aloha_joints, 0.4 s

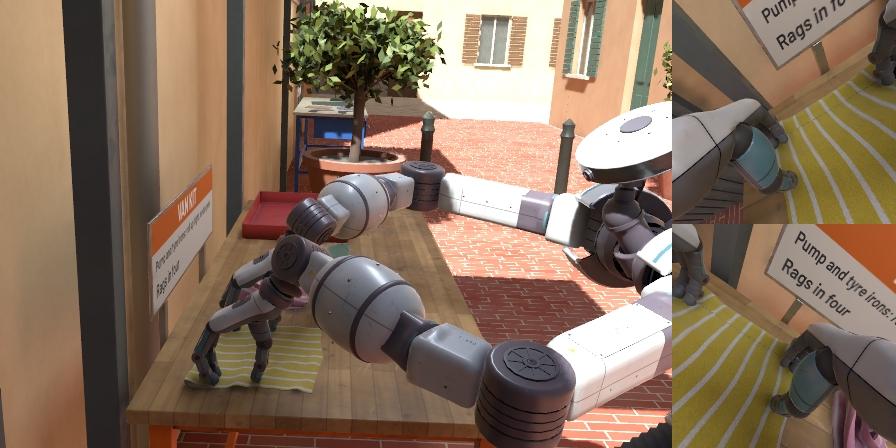R joints 133 33 -96 90 62 -68 63, 908 -73 871, 0 0 -100, 100 1 0, 54, tips 21 21 153, 30 95 155, 6 95 154. L joints 118 39 -75 91 54 -76 52, 915 158 871, 0 1 -100, -100 -1 0, 54, tips 21 -21 153, 30 -95 155, 6 -95 155. Torso joints 265. Base. Camera 758 1289 1459, -1 -97 -26, -100 0 4
[2.064, 0.686, -1.308, 1.584, 0.949, -1.329, 0.902, 0.45, 0.021, -0.021, 0.153, 0.030, -0.095, 0.155, 0.006, -0.095, 0.155, 2.319, 0.580, -1.682, 1.577, 1.086, -1.181, 1.106, 0.45, 0.021, 0.021, 0.153, 0.030, 0.095, 0.155, 0.006, 0.095, 0.154, 0.265, 0.000, 0.000, 0.000]

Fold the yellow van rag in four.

[2.062, 0.683, -1.309, 1.578, 0.949, -1.326, 0.900, 0.37, 0.022, -0.029, 0.153, 0.030, -0.091, 0.154, 0.006, -0.092, 0.154, 2.317, 0.579, -1.683, 1.574, 1.087, -1.180, 1.104, 0.38, 0.022, 0.028, 0.152, 0.030, 0.091, 0.154, 0.006, 0.093, 0.154, 0.265, 0.000, 0.000, 0.000]
